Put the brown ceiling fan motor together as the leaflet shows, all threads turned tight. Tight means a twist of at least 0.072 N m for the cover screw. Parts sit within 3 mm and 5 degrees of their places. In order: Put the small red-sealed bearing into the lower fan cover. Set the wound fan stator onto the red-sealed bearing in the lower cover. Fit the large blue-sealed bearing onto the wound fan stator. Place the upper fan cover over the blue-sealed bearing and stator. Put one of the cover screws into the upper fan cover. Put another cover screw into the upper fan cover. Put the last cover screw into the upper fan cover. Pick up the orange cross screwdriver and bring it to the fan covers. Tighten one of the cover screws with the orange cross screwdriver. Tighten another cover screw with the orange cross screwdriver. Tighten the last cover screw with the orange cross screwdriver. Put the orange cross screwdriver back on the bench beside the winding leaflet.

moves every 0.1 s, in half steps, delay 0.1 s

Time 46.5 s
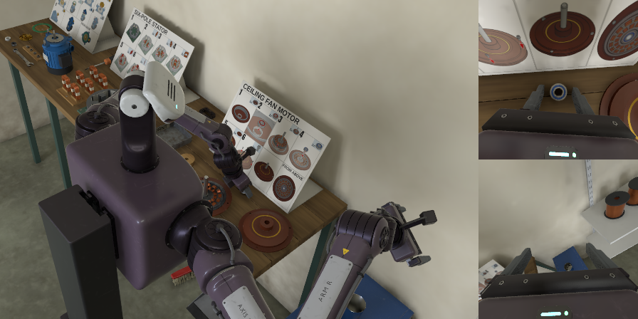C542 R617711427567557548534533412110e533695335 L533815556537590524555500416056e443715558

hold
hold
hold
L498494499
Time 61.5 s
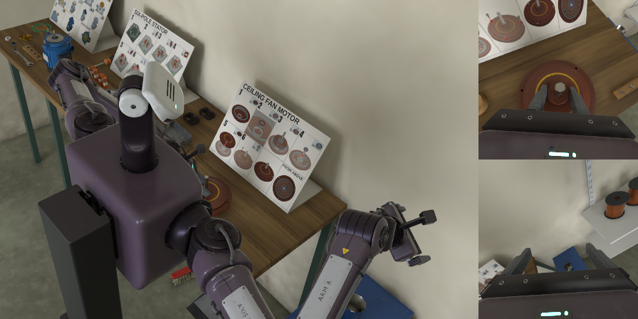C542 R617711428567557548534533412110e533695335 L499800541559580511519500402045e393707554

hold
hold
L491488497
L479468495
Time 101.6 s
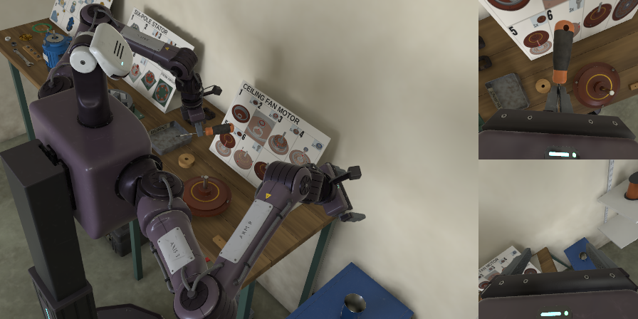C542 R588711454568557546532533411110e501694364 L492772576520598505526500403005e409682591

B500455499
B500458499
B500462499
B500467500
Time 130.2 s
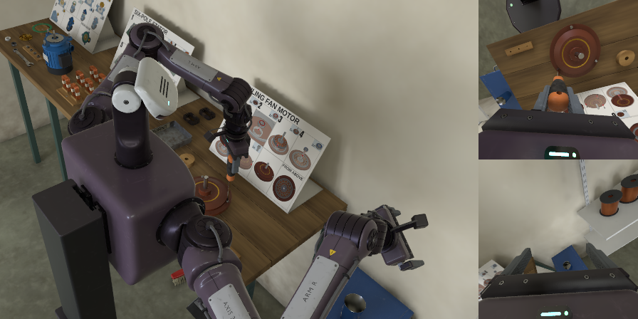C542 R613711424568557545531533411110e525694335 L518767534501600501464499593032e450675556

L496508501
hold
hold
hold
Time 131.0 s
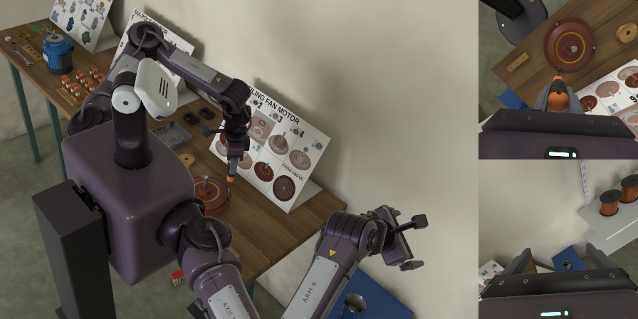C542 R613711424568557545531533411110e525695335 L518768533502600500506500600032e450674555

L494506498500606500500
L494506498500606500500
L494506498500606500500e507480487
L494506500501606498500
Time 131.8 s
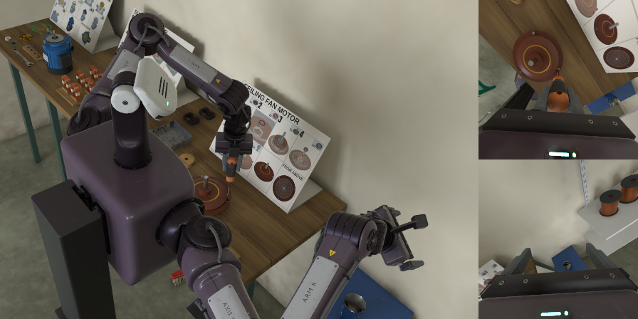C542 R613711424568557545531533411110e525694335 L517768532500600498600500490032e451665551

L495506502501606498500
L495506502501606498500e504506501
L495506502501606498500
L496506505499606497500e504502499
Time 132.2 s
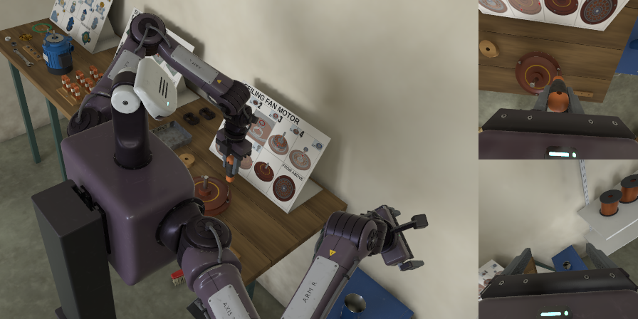C542 R613711424568557545531533411110e525695335 L516768533498600499562500422032e451665550

L497508503499606497500e503508503
L497508503499606497500e504506501
L497508503499606497500e503508503
L499508504499606497500e504502499
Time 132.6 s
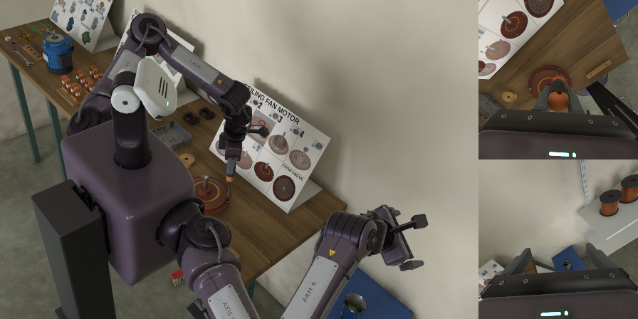C542 R613711424568557545531533411110e525695335 L516768533497600500487500401032e452665550

L499508502498606499500e504506501
L499508502498606499500e502504501
L497508501499606497500e498508506
L497506501499600497500e499506504
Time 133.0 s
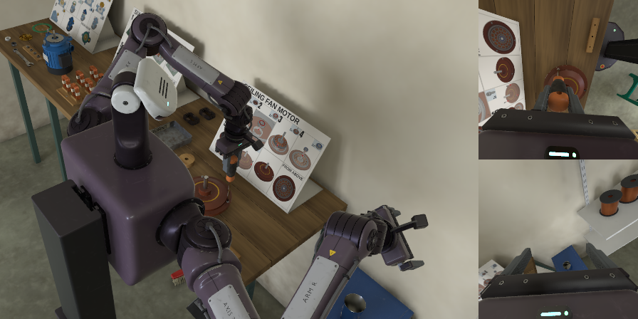C542 R613711424568557545531533411110e525695335 L516768534498600502420499440032e452665550

L498498499498562499500
L498490499498514499500
L496488499500460500500
L494492498500416500500
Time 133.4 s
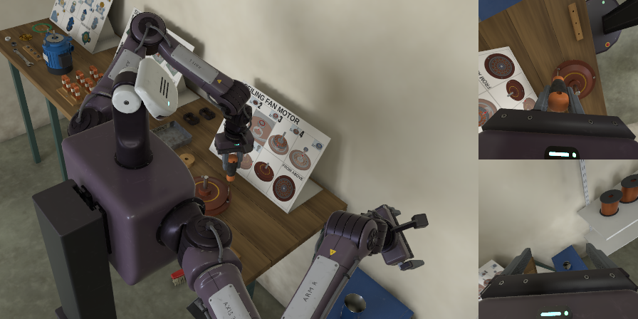C542 R613711424568557545531533411110e525695335 L517767534499600502406500467032e451664550

L492498497500400500500
L494500498500398500500
L496500499501396498500e501516509
L497498497501396498500e501508504
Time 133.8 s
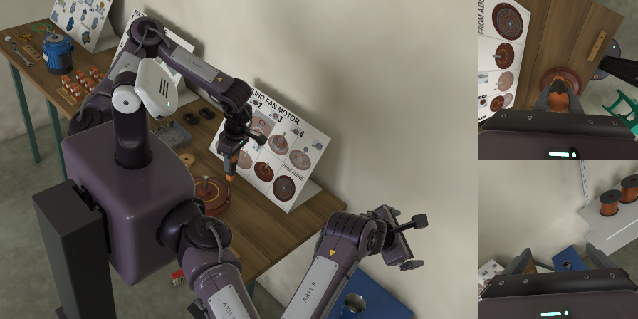C542 R613711424568557545531533411110e525695335 L516766534498600501455499411032e451669553

L497498497500396500500
L495500496500396500500
L497498497500396500500e499518508
L499498497500396500500e501510504
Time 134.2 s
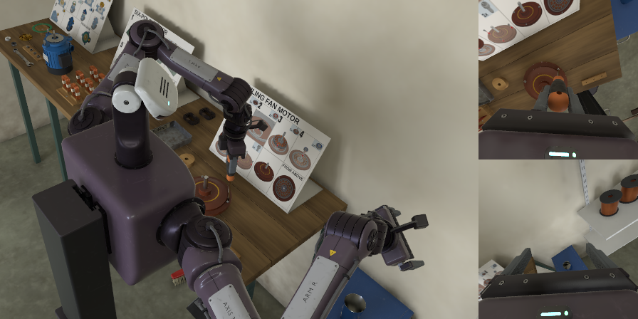C542 R613711424568557545531533411110e525694335 L516766533498600499533500406032e450673555

L501498498500396500500e503500499
L499498497500396500500
L499498497500396500500e501510504
L500500500500396500500e501494498
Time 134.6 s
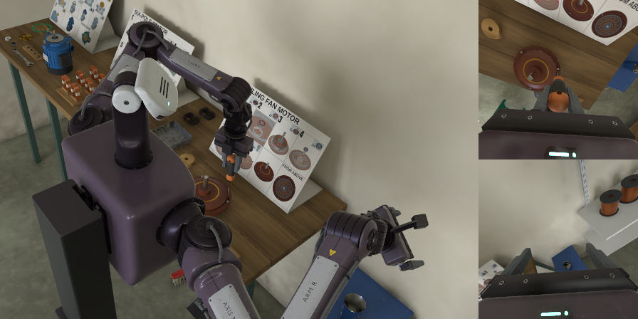C542 R613711424568557545531533411110e525695335 L516766532499600498591500458032e449674556

L499500502500398500500
L500498500500398500500e501508503
L500498500500396500500e503498499
L499500502500396500500
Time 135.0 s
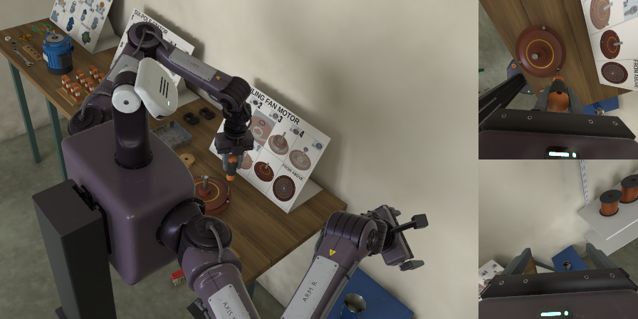C542 R613711424568557545531533411110e525695335 L517766533501600498594500535032e449675556

L499500502500396500500e504506501
L499498502500396500500e506494496
L499496502500396500500
L497498503500396500500e505500498
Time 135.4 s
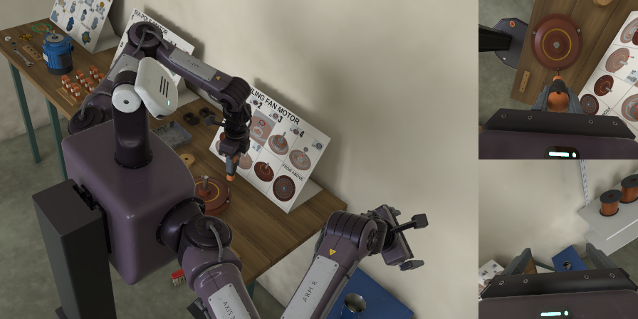C542 R613711424568557545531533411110e525694335 L518766533502600499539500592032e449674556

L496500505500396500500e506492494
L497498503500402500500
L496502501500440500500
L496506501500480500500
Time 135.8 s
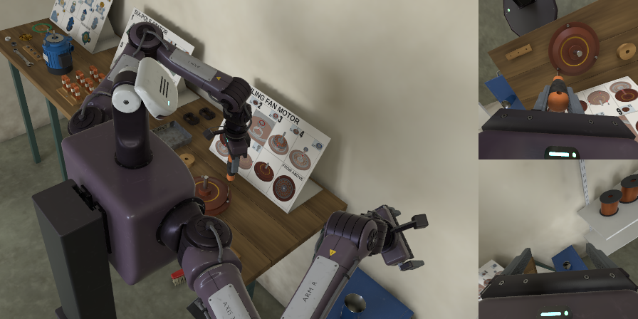C542 R613711424568557545531533411110e525694335 L518766534502600501468500595032e449675556

L496508501
L496510499
L496508501
hold
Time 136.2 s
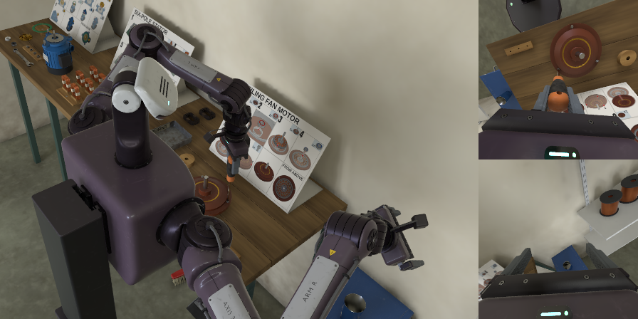C542 R613711424568557545531533411110e525694335 L518768534502600501464500593032e449676557

hold
hold
L496508499500544500500e505490493
L497508497500590500500e505482491
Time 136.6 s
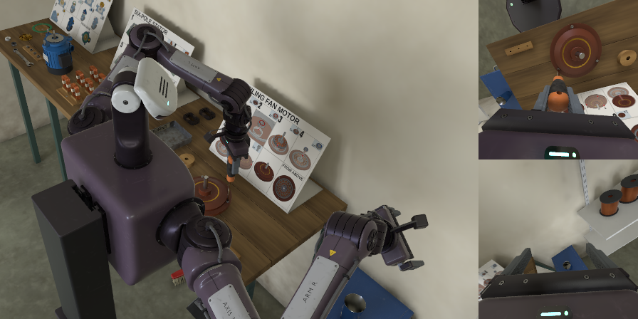C542 R613711424568557545531533411110e525694335 L518768534502600501468500595032e450676557

L495508496500604500500e505484491
L494508498500606500500e505486491
L494508498500606500500e505486491
L494508498500606500500e505484491
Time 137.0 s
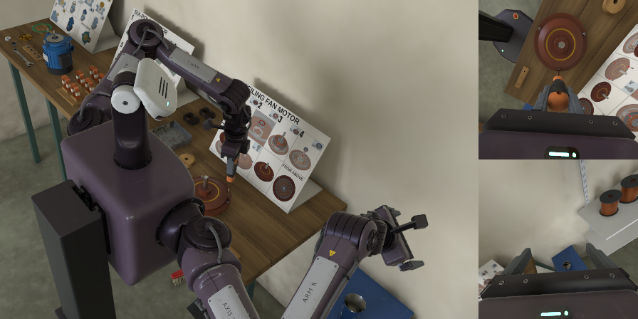C542 R613711424568557545531533411110e525695335 L518768533502600499545500589032e450672555

L494508498501606498500e507482487
L492508497501606498500e507482487
L494508500501606498500e509482486
L494508500501606498500e506492494
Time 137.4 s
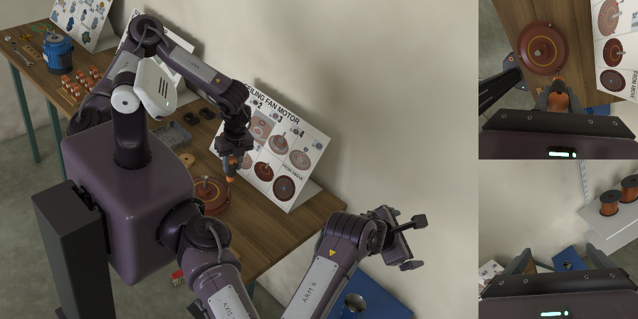C542 R613711424568557545531533411110e525695335 L517768532501600498595500530032e450667552

L493508502501606498500e507502498
L493508502501606498500e504506501
L495508502501606498500e504506501
L495508502501606498500e505500498
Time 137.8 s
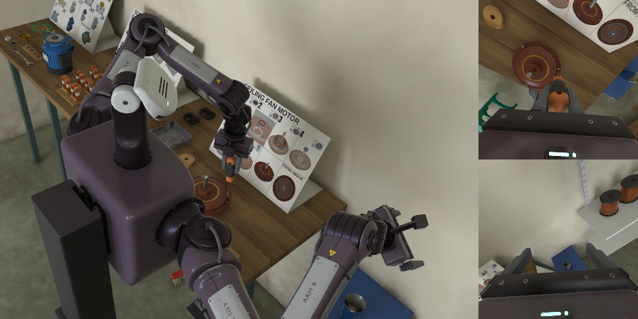C542 R613711424568557545531533411110e525694335 L516768532499600498588500453032e451666551

L495508502501606498500e506504500
L497508503501606498500e504504499
L496508505498606499500e504506501
L496508505498606499500e504504501
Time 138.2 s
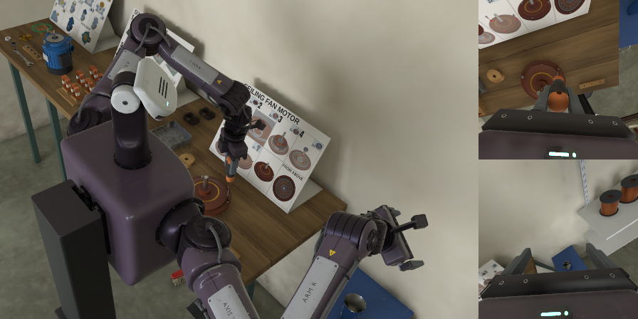C542 R613711424568557545531533411110e525695335 L516768533497600499527500404032e452665550

L497508503499606497500e503506503
L497508503499606497500e504502499
L499508502499606497500e504506501
L499508502500608500500e504504499
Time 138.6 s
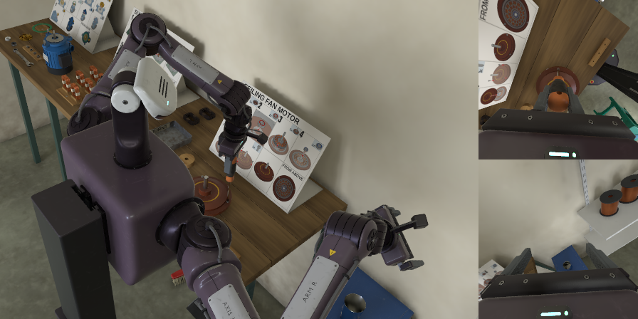C542 R613711424568557545531533411110e525694335 L516768534498600501450500414032e452665550

L499508502498608499500e504506501
L499506502498598499500e501506503
L498500499498560499500
L496492499498514499500
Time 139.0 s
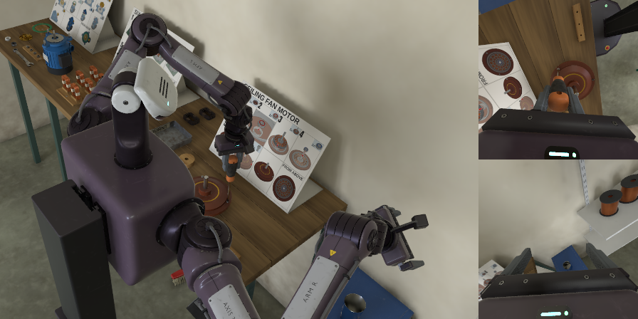C542 R613711424568557545531533411110e525694335 L517768534498600502405499470032e452665550

L494490498499460497500
L492492497501418498500
L492496497500400500500
L496498499500396500500
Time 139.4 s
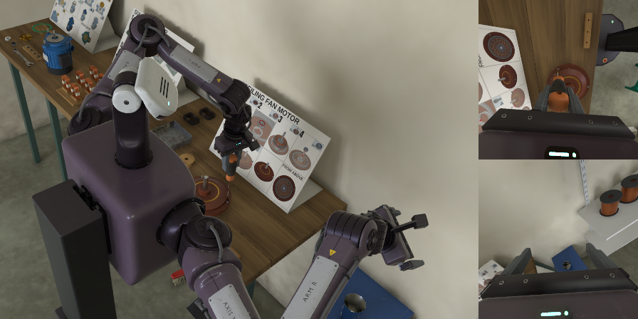C542 R613711424568557545531533411110e525695335 L516767534499600501423500436032e451667552

L497500497500396500500e504514506
L497500497500396500500e503508503
L497498497500396500500
L497498497500396500500
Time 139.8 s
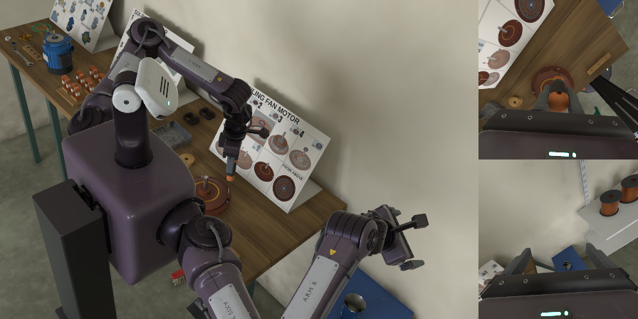C542 R613711424568557545531533411110e525694335 L516767533498600500493500400032e450670554

L497500497500398500500e499518508
L497500497500398500500e502504501
L499498497500396500500e501496498
L501498498500396500500
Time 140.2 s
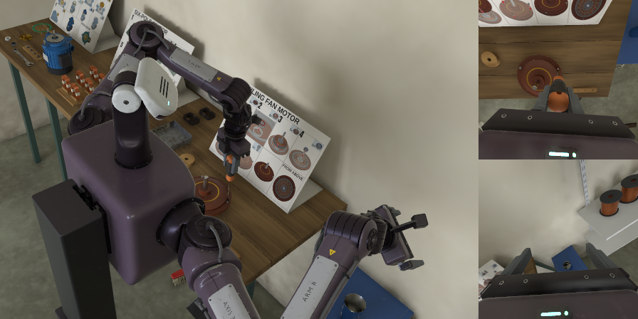C542 R613711424568557545531533411110e525695335 L516767533499600498567500425032e450673555

L500498500500396500500e501512504
L500498500500396500500e503500499
L500500500500396500500
L500500500502396501500e503508503
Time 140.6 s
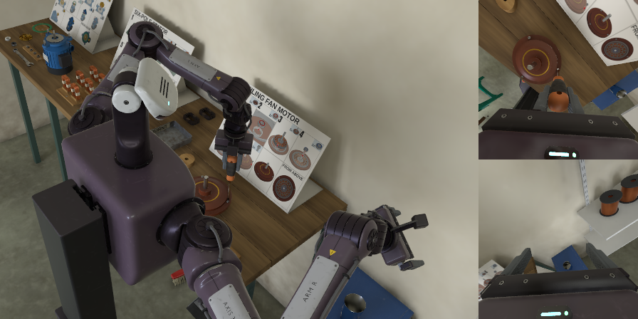C542 R613711424568557545531533411110e525695335 L517767532500600498600500496032e449674556

L500498500500396500500e503494497
L500498500500396500500
L497498501500396500500e504508501
L497500503500396500500e503496497
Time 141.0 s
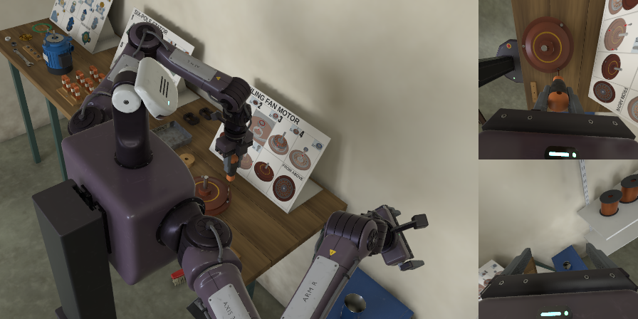C542 R613711424568557545531533411110e525694335 L517767532501600499572500569032e449675556

L499498504500396500500
L499498504500396500500e505498498
L497500503500396500500e506494496
L497498503500404500500
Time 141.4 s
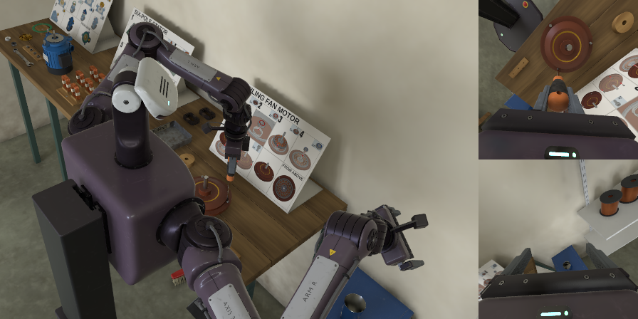C542 R613711424568557545531533411110e525694335 L518767533502600500500500600032e449675556

L496502501500440500500
L496504501
L497508501
L497512501e505500498
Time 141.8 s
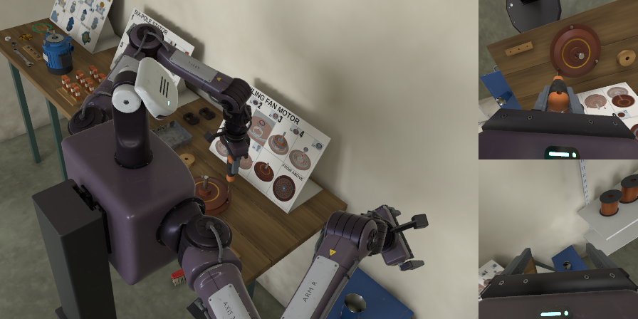C542 R613711424568557545531533411110e525694335 L518767534502600501464500593032e450676557

L496510501500500500500
hold
L496508501
hold
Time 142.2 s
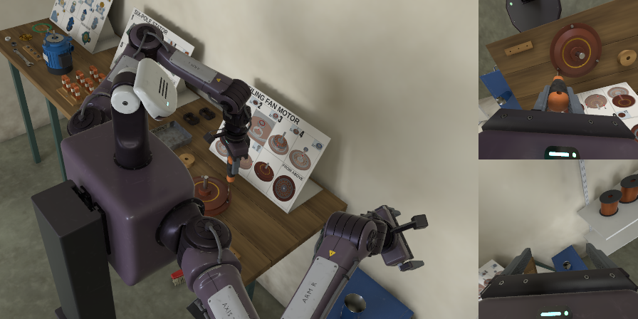C542 R613711424568557545531533411110e525695335 L518768534502600501464500593032e450676556

L496508501500508500500
L496508499500544500500
L495508496500584500500
L495508496500602500500e505484491
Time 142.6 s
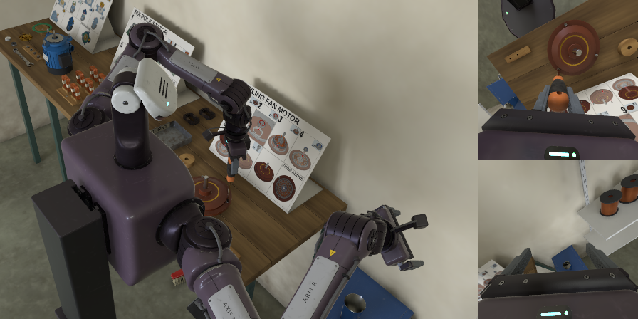C542 R613711424568557545531533411110e525695335 L518768533502600500487500599032e450675556

L494508498500606500500e506480489
L494508498500606500500e506482489
L494508498500606500500e508484490
L494508498500606500500e508484490
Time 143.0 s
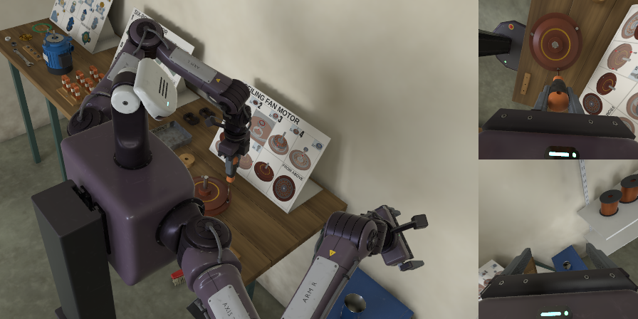C542 R613711424568557545531533411110e525695335 L518768533502600499561500579032e450671554

L492508499501606498500e507482487
L492508499501606498500e507480486
L492510499501606498500e507492492
L493510502501606498500e507502498
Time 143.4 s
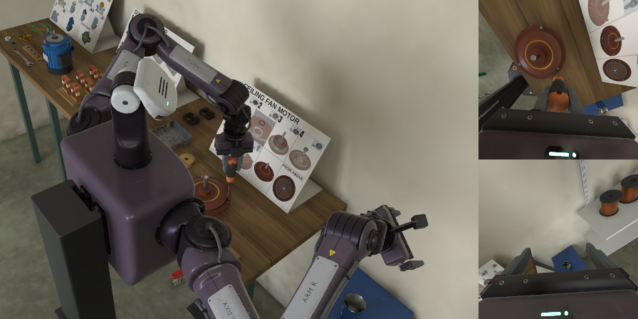C542 R613711424568557545531533411110e525694335 L517768532500600498599500511032e450666551

L493510502501606498500e507502498
L495510502501606498500e506506500
L495510502501606498500e507504498
L494510504501606498500e503508503
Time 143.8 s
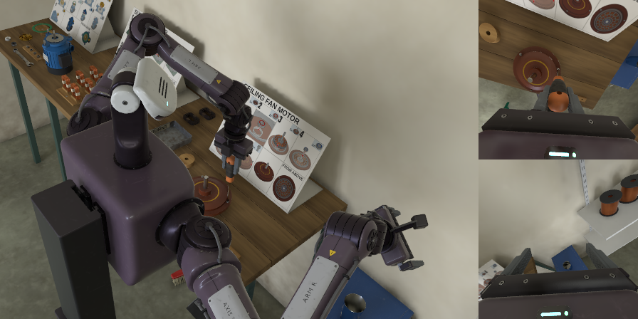C542 R613711424568557545531533411110e525694335 L516768532498600498577500436032e451666551

L494510504499608497500e504506501
L496510505499606497500e503508503
L497510503501606498500e507502498
L497510503501606498500e504506501
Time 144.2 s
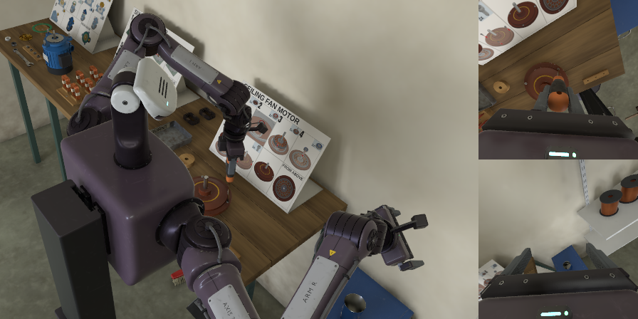C542 R613711424568557545531533411110e525694335 L516768533497600500507500400032e451666551

L499510504498606499500e504504499
L499510504498606499500e503508503
L499510502498606499500e503506503
L499510502499606497500e501506503
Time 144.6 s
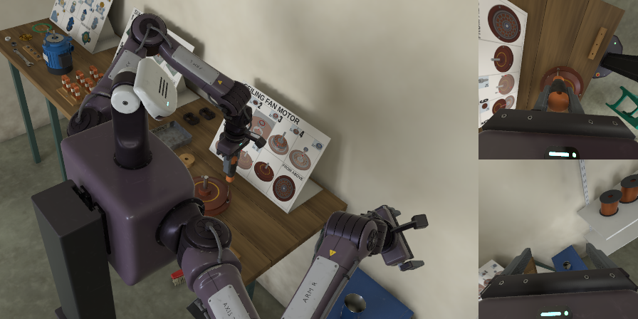C542 R613711424568557545531533411110e525695335 L516768534498600501433499425032e452665550

L497508501499600497500e501506503
L497500501498562499500e499502502
L496492499498514499500
L494490498500460500500
